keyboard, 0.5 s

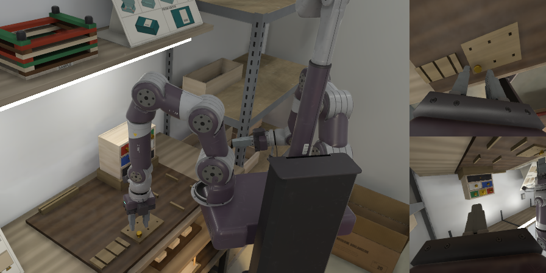R 190 831 1363, -97 26 5, -6 -1 -100, 0. L -145 962 1012, -3 100 1, 90 2 43, 36. Base. Camera 1042, 4 51 86, 100 -8 0

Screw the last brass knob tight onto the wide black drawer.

L> s2 q1 l1
